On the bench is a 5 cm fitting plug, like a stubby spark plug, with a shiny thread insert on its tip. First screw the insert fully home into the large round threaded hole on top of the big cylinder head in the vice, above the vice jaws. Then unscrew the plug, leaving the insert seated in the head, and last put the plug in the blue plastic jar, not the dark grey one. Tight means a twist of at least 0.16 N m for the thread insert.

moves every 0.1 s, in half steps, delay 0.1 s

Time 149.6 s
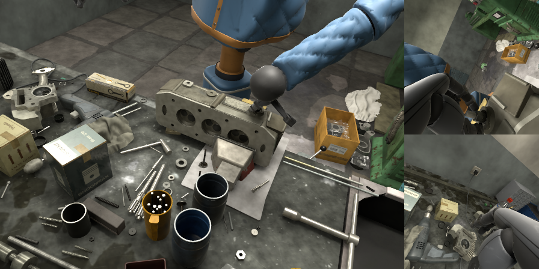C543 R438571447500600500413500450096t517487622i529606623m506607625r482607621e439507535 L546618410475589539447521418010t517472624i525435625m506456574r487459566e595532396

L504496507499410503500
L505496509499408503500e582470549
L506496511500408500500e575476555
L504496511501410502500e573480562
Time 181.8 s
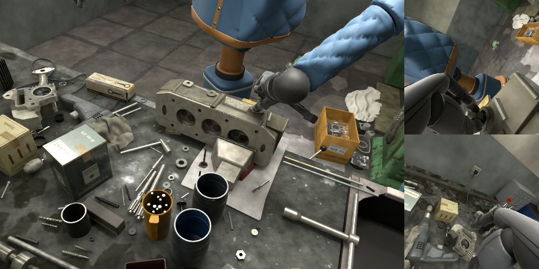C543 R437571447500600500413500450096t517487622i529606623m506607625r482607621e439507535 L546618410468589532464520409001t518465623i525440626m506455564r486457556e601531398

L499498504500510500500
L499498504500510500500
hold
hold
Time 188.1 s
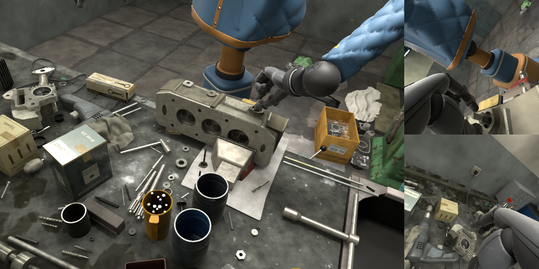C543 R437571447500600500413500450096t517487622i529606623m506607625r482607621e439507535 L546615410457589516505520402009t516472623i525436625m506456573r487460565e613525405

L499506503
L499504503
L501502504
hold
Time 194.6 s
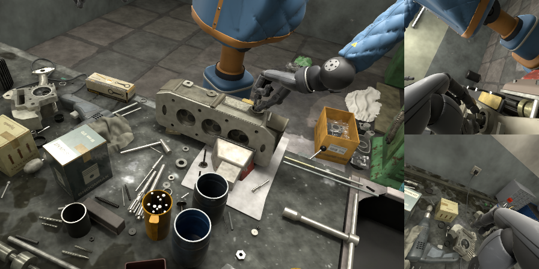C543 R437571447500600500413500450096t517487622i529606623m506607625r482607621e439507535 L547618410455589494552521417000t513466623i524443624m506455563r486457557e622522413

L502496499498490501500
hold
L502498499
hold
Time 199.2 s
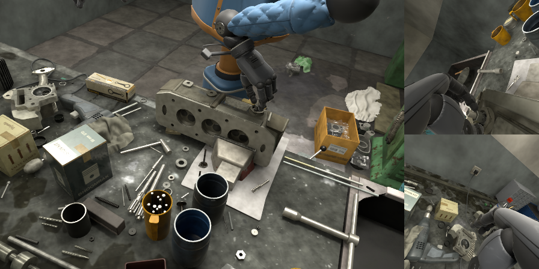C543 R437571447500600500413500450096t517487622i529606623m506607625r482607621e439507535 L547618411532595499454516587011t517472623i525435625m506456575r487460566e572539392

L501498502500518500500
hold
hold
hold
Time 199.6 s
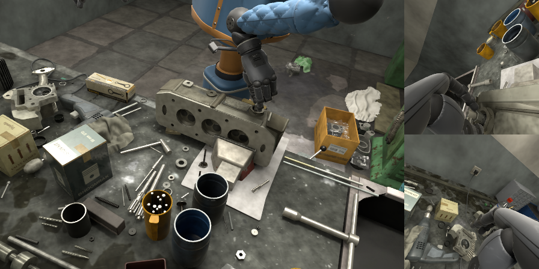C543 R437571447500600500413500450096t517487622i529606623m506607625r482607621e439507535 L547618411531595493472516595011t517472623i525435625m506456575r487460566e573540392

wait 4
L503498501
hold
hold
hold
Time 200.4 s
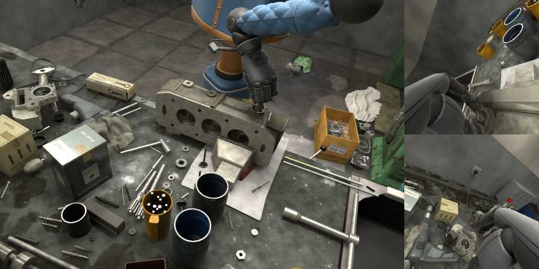C543 R437571447500600500413500450096t517487622i529606623m506607625r482607621e439507535 L547618411531595493472516595011t517472623i525435625m506456575r487460566e573539392

L499496503t499496500i499505500
hold
Li500505500
Lt500497501i499506500
Lt500497501i500501500
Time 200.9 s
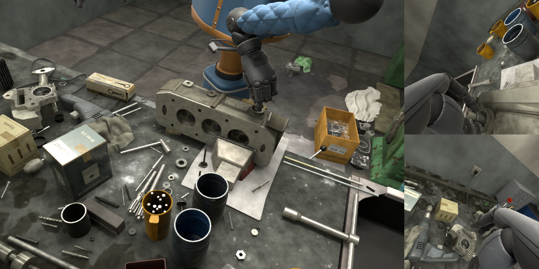C543 R437571447500600500413500450096t517487622i529606623m506607625r482607621e439507535 L547618411531595493472516595005t516469623i525439625m506456575r487460566e573539392

Lt500496500
L501498504500496500500t501496499i500507498
L501498504500490500500t501490496i499514495m500500498r500500498
L501498504498480501500t502488496i499517494m500500497r500500497
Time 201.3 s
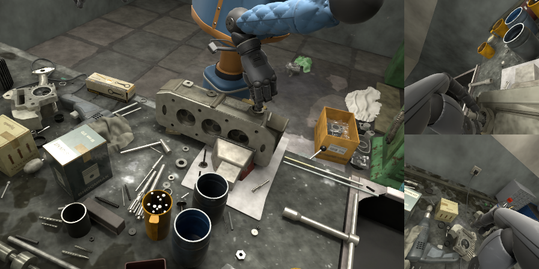C543 R437571447500600500413500450096t517487622i529606623m506607625r482607621e439507535 L547618411531595494469516594003t516467624i525439626m506456575r487460566e573539392

L499498503500468500500
L499496503500452500500t503487496i499517494m500500497r500500497
L499496503500436500500t504485495i499518493m500500497r500500497
L499496503500422500500t504483494i498519492m500500497
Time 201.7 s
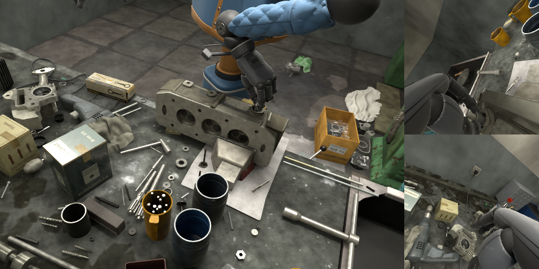C543 R437571447500600500413500450096t517487622i529606623m506607625r482607621e439507535 L547618411531595503443516580001t515466623i525441625m506456571r487460563e572540392

L501496502500410500500t505483494m500500497r500500497
L501496502500406500500m500500497e513492500
L501496502500406500500m500500497r500499497
L501496502501406502500
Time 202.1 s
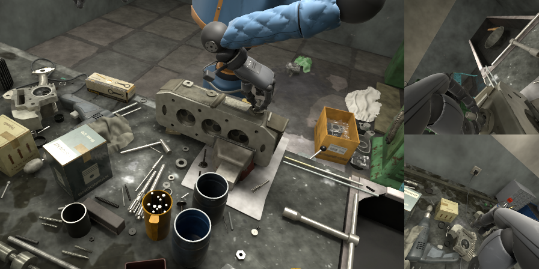C543 R437571447500600500413500450096t517487622i529606623m506607625r482607621e439507535 L546618411523595522405517526000t514466623i525441625m506456567r487460560e573539392

L501496502501406502500m500500497r500499498
L501496502501406502500
L501496502501406502500
L501496502500406500500m500499499r500499499
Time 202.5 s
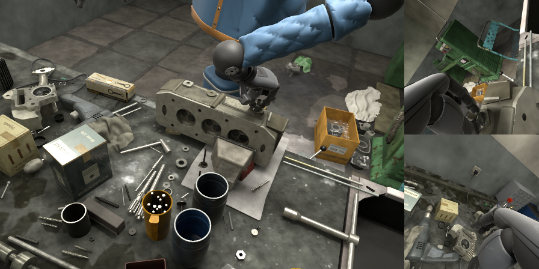C543 R438571447500600500413500450096t517487622i529606623m506607625r482607621e439507535 L546618410502595531411517457001t515466623i525441625m506456564r487459557e583537393

L501496502500404500500
L501496502499404503500
L503496501499406503500
L501496504499406503500
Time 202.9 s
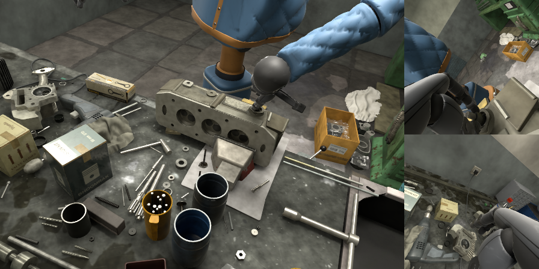C543 R437571447500600500413500450096t517487622i529606623m506607625r482607621e439507535 L546618410481595525463517409001t515466623i525441625m506455563r487458557e597532397

L501498504499406503500e572466537
L501496502501406502500
L501496502500406500500t506483494r500499500e567472547
L501498504498406501500
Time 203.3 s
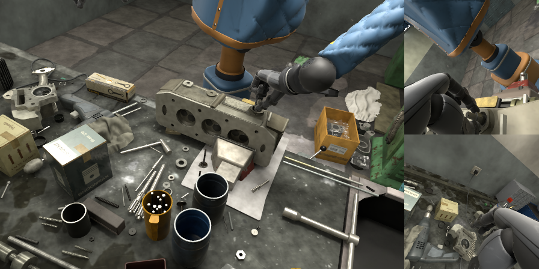C543 R437571447500600500413500450096t517487622i529606623m506607625r482607621e439508535 L546618410470595507533517407001t515466623i525442625m506455563r486458557e612524405

L501498504499406503500
L501498504498406501500
L501498504498410501500
L503498503498432501500
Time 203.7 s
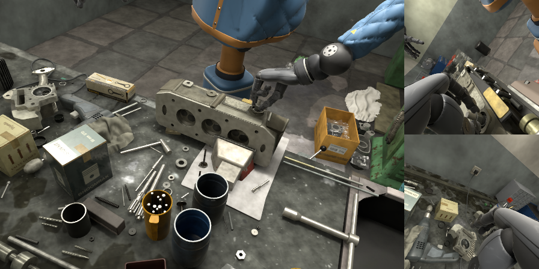C543 R437571447500600500413500450096t517487622i529606623m506607625r482607621e439507535 L546618410473595484586516452002t515466623i525442625m506455563r486457557e626519417

L503498501498460501500t506488497i499514495
L503498501500480500500t507486496i499516494
Lt507484495i499517493
Lt506482494i498520492
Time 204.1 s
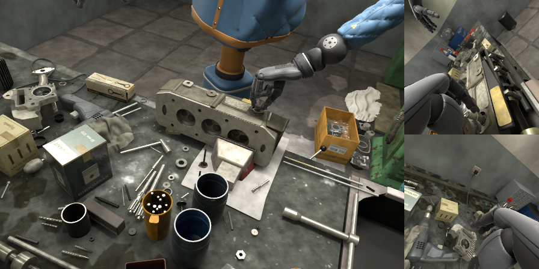C543 R437571447500600500413500450096t517487622i529606623m506607625r482607621e439507535 L547618410478595477596517478002t516466623i525441625m506455563r486457557e632521425

hold
Lt504487496i499515494
Lt502496499i500505498
L503498501498504501500t500501500i500499500
L502498499498508501500t500502500i500499500
L502498499499510498500t500502500i500499500
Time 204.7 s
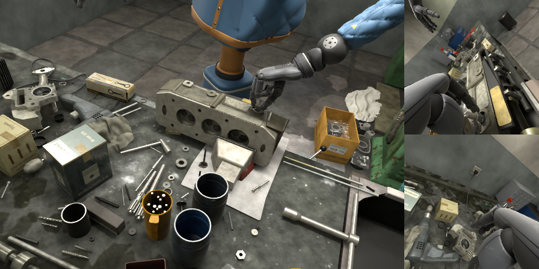C543 R437571447500600500413500450096t517487622i529606623m506607625r482607621e439507535 L547618410478595477596517477003t516467623i525440625m506455563r486457557e633521425

L501498502499518498500t500503500i500499500
L501498502500532500500t500505500i500496499m500500502r500501501
L500498500500562500500t501503500m500501506r500501505e464494457
L498498501500590500500t501502500i500496499m500500506
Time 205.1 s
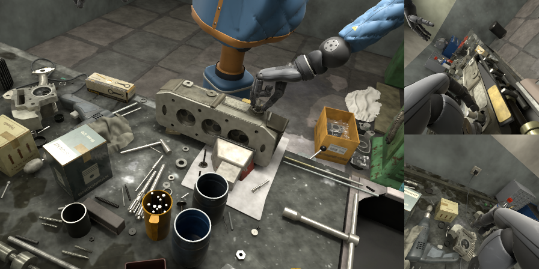C543 R437571447500600500413500450096t517487622i529606623m506607625r482607621e439507535 L547618409475595481591516462008t516470623i525437626m506455564r486457557e629519421

L500498500500600500500i500499500m500500506r500501505
L498498501500602500500m500500506r500501505
L496498501500602500500
L496496501499602498500r500501504
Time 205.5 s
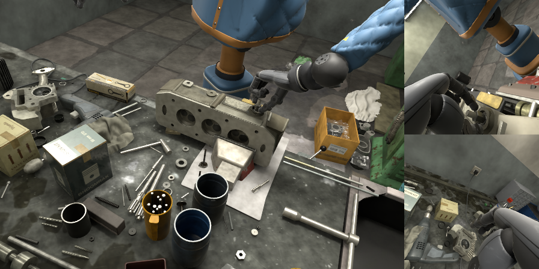C543 R437571447500600500413500450096t517487622i529606623m506607625r482607621e439507535 L546618409468595502543517411011t516472623i525434625m506456571r487459563e617522408

L496496501499602498500
L497498503500602500500m500500501
L495498504500602500500
L495496504499602498500
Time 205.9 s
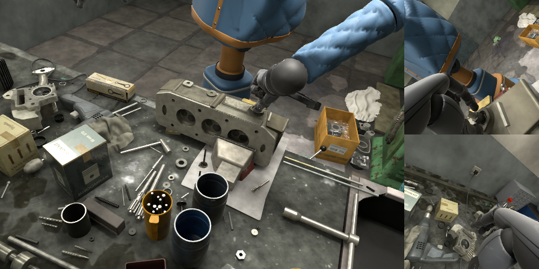C543 R437571447500600500413500450096t517487622i529606623m506607625r482607621e439507535 L546618410479595524467517407010t516472623i525434625m506456574r487460567e600530398

L496496506499604498500e420524476
L496498508500604500500
L496496508498602501500
L499496509500602500500
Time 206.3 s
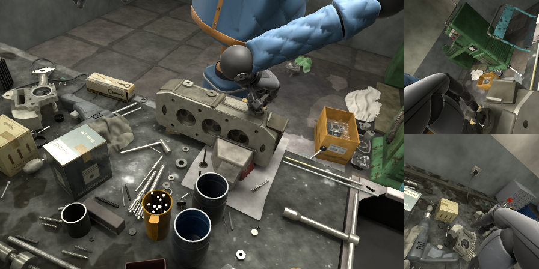C543 R437571447500600500413500450096t517487622i529606623m506607625r482607621e439507535 L546618410503595532411517458010t516472623i525434625m506456575r487460567e584536393

L500498506500602500500
L500498506500600500500
L501498508498600501500e463502498
L503498508498602501500e467490496
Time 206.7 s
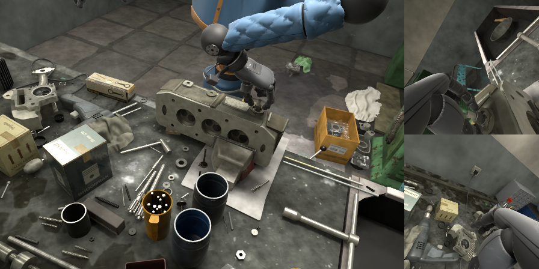C543 R437571447500600500413500450096t517487622i529606623m506607625r482607621e439507535 L546618411524595521407516534010t516472623i525434625m506456575r487460567e574540392

L502496506500602500500
L502496506500594500500
L502498506498570501500
L501498504498542501500
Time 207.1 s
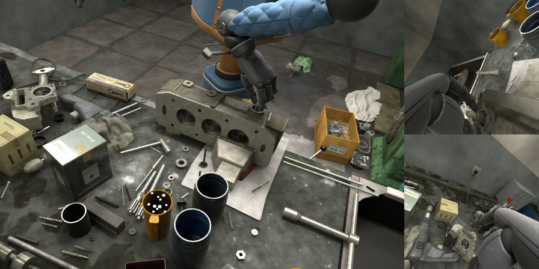C543 R437571447500600500413500450096t517487622i529606623m506607625r482607621e439507535 L547618411532595498457516589010t516472623i525434625m506456575r487460567e571539391

L501498502500518500500
hold
hold
hold
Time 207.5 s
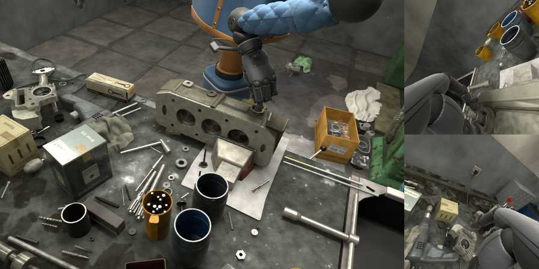C543 R437571447500600500413500450096t517487622i529606623m506607625r482607621e439507535 L547618411531595492475516596010t516472623i525434625m506456575r487460567e572539392

Lt500496500i499505500
hold
Li499505500
Lt500496500i500501500
hold
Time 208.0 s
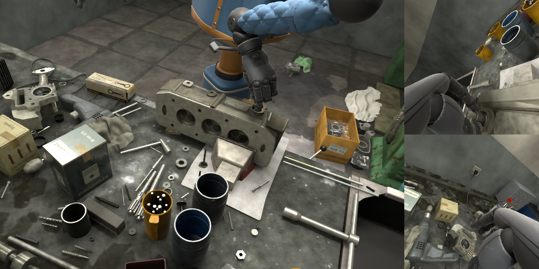C543 R437571447500600500413500450096t517487622i529606623m506607625r482607621e439507535 L547618411531595492475516595005t517468623i525438625m506456575r487460567e572539392

Lt500496500
Lt501498499i500507498
Lt501491497i499514495m500500497r500500497
Lt502485495i498520493
Lt502484494i498519492m500500497r500500497
Lt503484494m500500497r500500497
Li499518493m500500497r500500497
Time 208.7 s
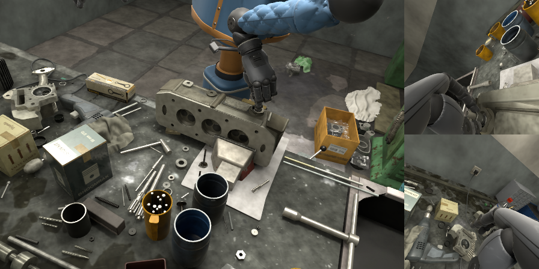C543 R437571447500600500413500450096t517487622i529606623m506607625r482607621e439507535 L547618411531595492475516595001t516466623i525441625m506456571r487460563e572539392

L499496504m500500497
Lm500500497r500500497
L499496504501498502500
L499496504501494502500m500500497r500499497
L499496504500486500500
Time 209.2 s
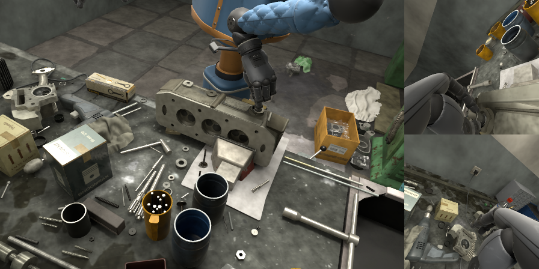C543 R437571447500600500413500450096t517487622i529606623m506607625r482607621e439507535 L547618411530595493473516595001t516466623i525440625m506456567r487460559e572539392

L499496503500474500500m500500497r500499498
L499496503500458500500
L499496503500444500500
L499496503500430500500m500499499r500499499
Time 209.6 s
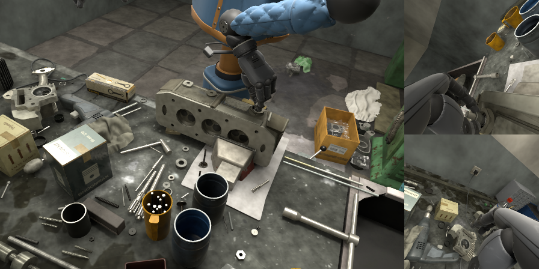C543 R437571447500600500413500450096t517487622i529606623m506607625r482607621e439507535 L547618411531595500451516585001t515466622i525441625m506456564r487458557e571539391

L499496503500416500500e497492499
L500496500500406500500
L500496500500404500500
L500496500500406500500
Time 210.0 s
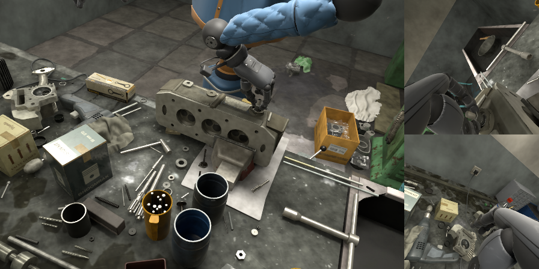C543 R437571447500600500413500450096t517487622i529606623m506607625r482607621e439507535 L546618411525595519409517538001t515466622i525441625m506455564r486457556e572538391

L501496502501406502500
L501496502501406502500
L501496502501406502500
L501496502500406500500t506484495
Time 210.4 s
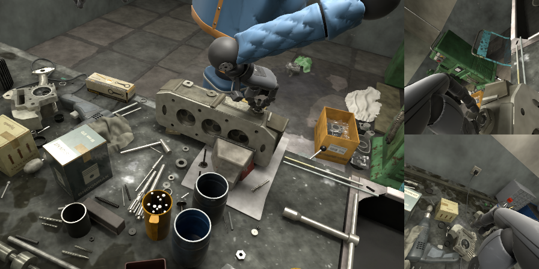C543 R438571447500600500413500450096t517487622i529606623m506607625r482607621e439507535 L546618411506595531407517468001t515465622i525441625m506455564r486457556e580537392

L501496502500406500500
L503498501501406502500
L503498501499408503500
L503498501498408501500
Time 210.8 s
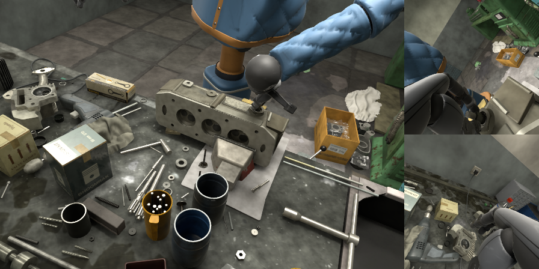C543 R437571447500600500413500450096t517487622i529606623m506607625r482607621e439507535 L546618410484595527452517414001t516466623i525441625m506455564r486457556e594533395

L503498503500406500500
Re501502497 L503498503501406502500e573470543
L503498503499406503500
L501498504498406501500
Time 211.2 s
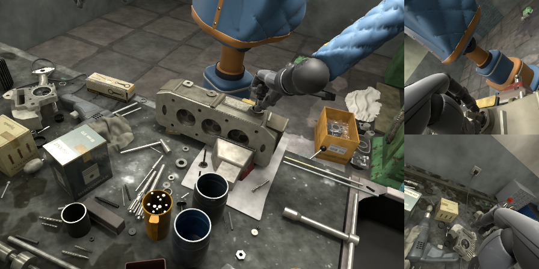C543 R437571447500600500413500450096t517487622i529606623m506607625r482607621e439507535 L546618410470595510521517404001t516466623i525441625m506455564r486457556e610526403

L501498504498408501500e562474553
L501498504498408501500
L502498506498406501500
L502498506498420501500
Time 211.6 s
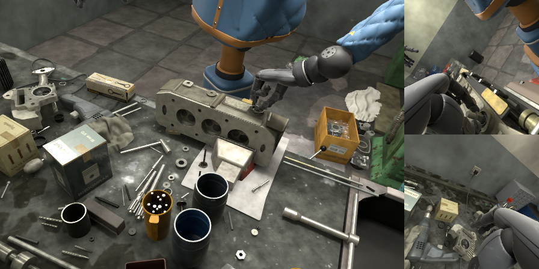C543 R437571447500600500413500450096t517487622i529606623m506607625r482607621e439507535 L546618410472595488580516442002t516466623i525441625m506455564r486457556e624520415

L501498504498448501500
L501498504498472501500
hold
hold
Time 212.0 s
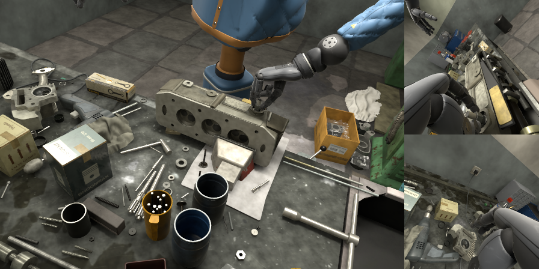C543 R437571447500600500413500450096t517487622i529606623m506607625r482607621e439507535 L547618410478595478595516474002t516466623i525441625m506455564r486457556e631521423

hold
Lt502492498i499509497
L501498502500504500500t501500500i500501500
L501500502500506500500t500501500i500499500
L501500502498510501500t500502500i500498500
L501498502498520501500t500502500
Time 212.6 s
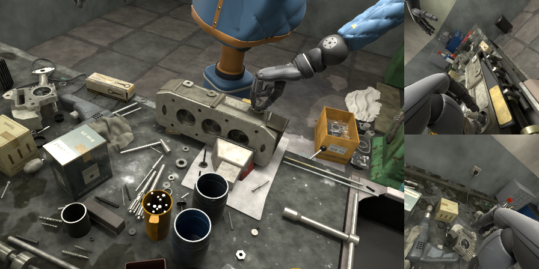C543 R437571447500600500413500450096t517487622i529606623m506607625r482607621e439507535 L547618410478595479595516473004t516467623i525439626m506455564r486457556e631521423

L501496502500534500500t500503500i500498500
L501498502500562500500t500503500i500497500e462496456
L498498501500590500500i500497499
L498498501500600500500m500501503r500501502
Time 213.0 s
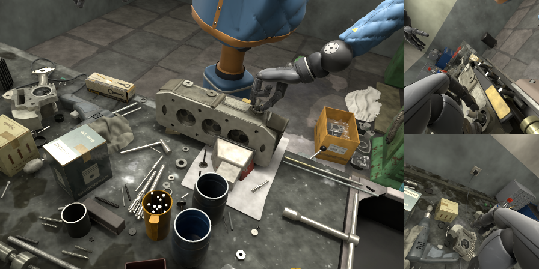C543 R437571447500600500413500450096t517487622i529606623m506607625r482607621e439507535 L546618409472595485583516447008t516470623i525436625m506455564r486457556e627519418

L498498501500602500500t501501500i500499500m500501507r500501505e436532441
L499498503500602500500t501501500m500502507r500501505
L497496503499602498500i500501500m500500507r500501505
L497496503499602498500i500501500m500500505r500501505
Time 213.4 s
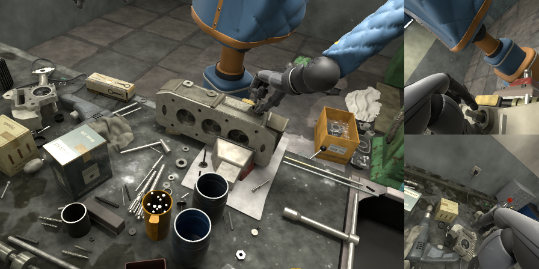C543 R437571447500600500413500450096t517487622i529606623m506607625r482607621e439507535 L546618409469595509522517404010t516471623i525434625m506456569r487459560e613525405

L496498501499600498500r500501505
L495498504500600500500
L496496506500602500500t500501501m500500501e416526471
L496496506498602501500
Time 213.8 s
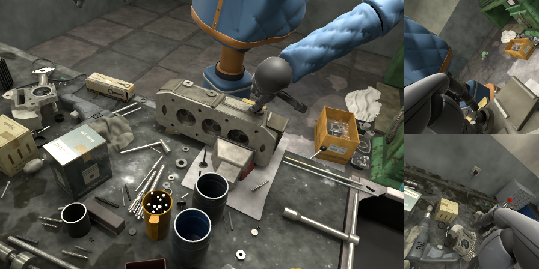C543 R437571447500600500413500450096t517487622i529606623m506607625r482607621e439507535 L546618410484595528449517416010t516472623i525435625m506456574r487460566e596533396

L496498506498602501500
L498498507499602498500
L498496507499602498500e440512491
L498498507498602501500
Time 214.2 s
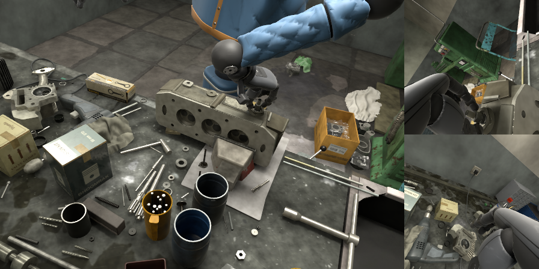C543 R437571447500600500413500450096t517487622i529606623m506607625r482607621e439507535 L546618411509595531404516477011t516473624i525435625m506457575r487460566e581537392

L500498506498600501500
L503496508500600500500
L503496508500600500500e477504499
L502498506498600501500
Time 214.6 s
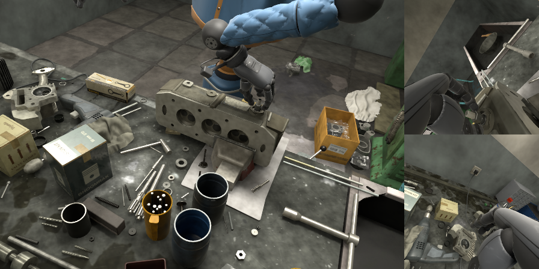C543 R437571447500600500413500450096t517487622i529606623m506607625r482607621e439507535 L546618411528595516416516552010t516473624i525435625m506457575r487460566e573539392

L502498506498594501500
L502498506500570500500
L501498504500542500500
L501496502498518501500
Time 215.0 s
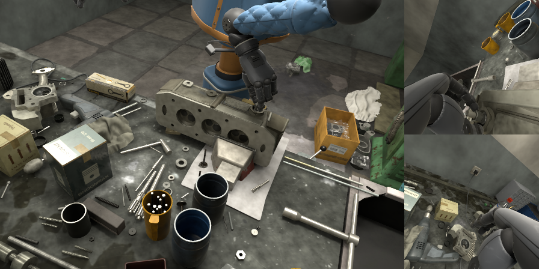C543 R437571447500600500413500450096t517487622i529606623m506607625r482607621e439507535 L547618411531595495467516593010t516473624i525435625m506457575r487460566e572540392

hold
hold
Lt501495500i500503500
L501498502t500493500i499505500
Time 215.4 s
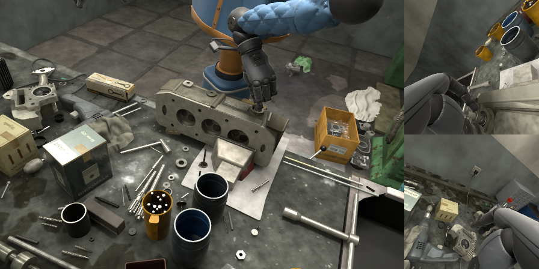C543 R437571447500600500413500450096t517487622i529606623m506607625r482607621e439507535 L547618411531595492475516595010t516472624i525435625m506457575r487460566e573540392

Li499506500
Lt500499500i499506500
Lt501496499i500504499
L501498504t501491497i499508497m500500498r500500498
Lt501489496i499508496m500500497r500500497
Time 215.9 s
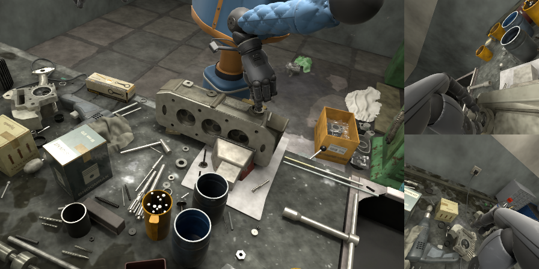C543 R437571447500600500413500450096t517487622i529606623m506607625r482607621e439507535 L547618411531595492475517595004t516468624i525440626m506457575r487460566e573540392

Lt501487496i499512496
Lt502487497i499513496m500500497r500500497
Li499514495m500500497r500500497
Lt503486496i499515495m500500497
L501498504500496500500t503485495i499516494m500500497r500500497
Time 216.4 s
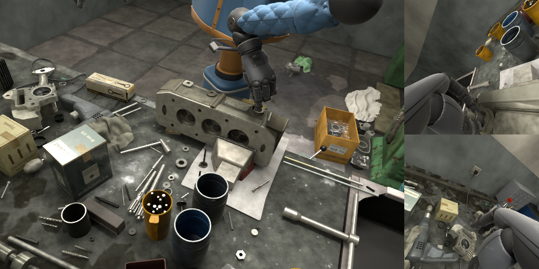C543 R437571447500600500413500450096t517487622i529606623m506607625r482607621e439507535 L547618411531595492475517595001t516466624i525440625m506456570r487460562e573540392

L501498502500490500500
L501496502500480500500t503483495i498518493m500500497r500499497
L501496502500468500500t504483494i499519492m500500497
L501498502500452500500m500500497r500499498
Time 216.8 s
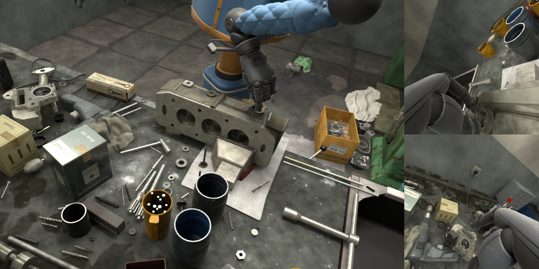C543 R437571447500600500413500450096t517487622i529606623m506607625r482607621e439507535 L547618411531595494467516593001t515465624i525440625m506456567r487460559e572540392

L501498502500436500500t505482494m500499498r500499499
L501496502500422500500e496494499
L501496502500412500500
L501498502500408500500t506481493m500499499r500499499
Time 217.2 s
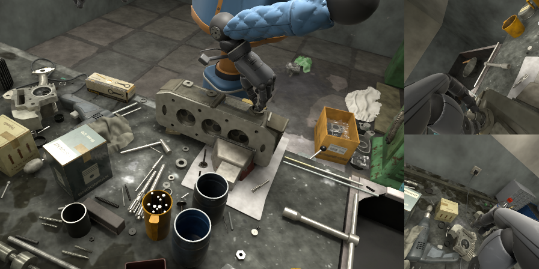C543 R437571447500600500413500450096t517487622i529606624m506607625r482607621e439507535 L546618411531595506434517573001t514465624i525441625m506456564r487458557e571540392

L501496502500406500500
L503496501501406502500
L503498501503408501500
L503496503502408499500
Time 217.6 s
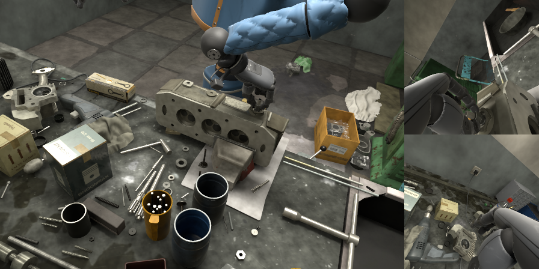C543 R437571447500600500413500450096t517487622i529606623m506607625r482607621e439507535 L546618410516595526401516502001t514465623i525440625m506455563r486457557e577538392

L503496503500406500500
L503496503501406502500
L501496504501408502500
L501498504500408500500
